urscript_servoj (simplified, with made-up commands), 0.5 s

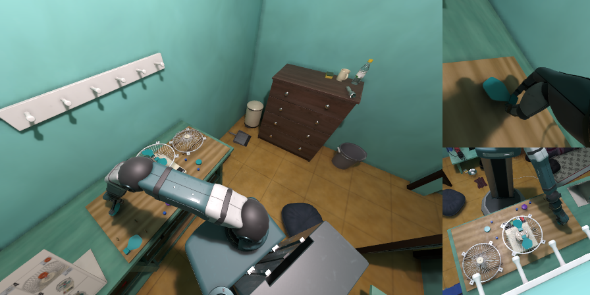R joints -41 67 76 0 -4, 571 455 830, 3 -3 -100, 73 69 0, 11, tips 15 27 124, 15 62 125, 7 44 66. Torso joints 718. Base. Camera 5 132 1666, 54 -35 -77, -54 -84 0
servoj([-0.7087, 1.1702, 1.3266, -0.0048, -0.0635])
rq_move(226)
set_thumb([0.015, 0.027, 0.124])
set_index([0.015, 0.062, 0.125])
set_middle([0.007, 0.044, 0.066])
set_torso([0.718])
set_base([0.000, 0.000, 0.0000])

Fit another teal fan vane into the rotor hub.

servoj([-0.5963, 0.9107, 1.5187, 0.0756, -0.0600])
rq_move(255)
set_thumb([0.017, 0.047, 0.118])
set_index([0.018, 0.043, 0.119])
set_middle([0.007, 0.044, 0.063])
set_base([0.000, 0.000, -0.0001])
